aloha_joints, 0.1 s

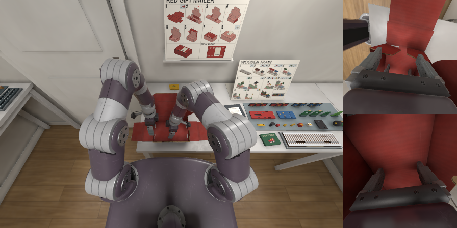R joints -25 35 48 81 44 15 -108, 385 8 17, 0 20 -98, -100 -1 0, 88. L joints -11 36 21 107 4 24 -82, 377 120 88, -13 0 -99, 99 1 -13, 94. Torso joints 748. Base. Head 0 57. Camera 7 0 811, 54 0 -84, 0 -100 0
[-0.194, 0.627, 0.360, 1.866, 0.069, 0.419, -1.432, 1.00, -0.432, 0.611, 0.843, 1.408, 0.768, 0.271, -1.890, 0.94, 0.748, 0.000, 0.000, 0.000, -0.001, 1.000]

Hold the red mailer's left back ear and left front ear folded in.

[-0.196, 0.635, 0.374, 1.865, 0.065, 0.376, -1.428, 1.00, -0.431, 0.635, 0.862, 1.373, 0.790, 0.273, -1.914, 0.94, 0.747, 0.000, 0.000, 0.000, 0.000, 1.000]
